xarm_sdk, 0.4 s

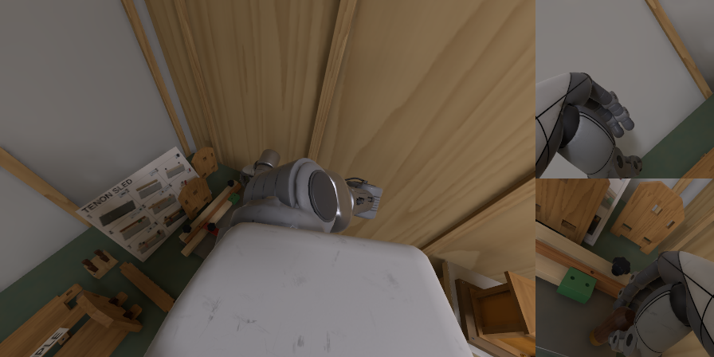R 244 -645 931, 0 1 -100, 87 -49 -1, 24, tips 15 30 134, 26 69 135, 7 71 135, -11 47 60. L 692 117 1203, 33 -23 -91, -75 52 -41, 32, tips 15 -27 134, 25 -75 135, 7 -74 135, -11 -75 131. Base. Head -81 46. Camera 65 -82 1590, 11 -69 -72, -99 -16 0
right.set_servo_cartesian([243.9, -645.2, 930.7, -179.4, -0.6, 60.4])
right.set_gripper_position(194)
right.move_thumb(15.2, 30.0, 133.6)
right.move_index(25.9, 69.1, 135.2)
right.move_middle(6.9, 70.6, 135.5)
right.move_ring(-11.5, 46.6, 60.4)
left.set_servo_cartesian([691.9, 117.2, 1202.8, -156.1, 0.2, -124.8])
left.set_gripper_position(259)
left.move_thumb(14.6, -26.7, 134.3)
left.move_index(24.6, -74.8, 135.1)
left.move_middle(6.8, -74.3, 135.0)
left.move_ring(-11.4, -75.2, 131.1)
base.move(0.0, 0.0, 0.0)
head.move(-81.1, 45.8)

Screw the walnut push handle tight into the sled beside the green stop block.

right.set_servo_cartesian([242.6, -646.3, 930.8, -179.6, 0.5, 8.5])
right.set_gripper_position(73)
right.move_thumb(17.2, 60.5, 122.1)
right.move_index(22.9, 54.1, 130.2)
right.move_middle(5.9, 53.5, 128.5)
right.move_ring(-11.4, 46.0, 60.5)
left.set_servo_cartesian([692.5, 118.0, 1202.2, -156.0, 0.1, -124.8])
left.move_thumb(14.9, -27.2, 134.3)
base.move(-0.1, 0.1, 0.0)
head.move(-81.0, 45.9)
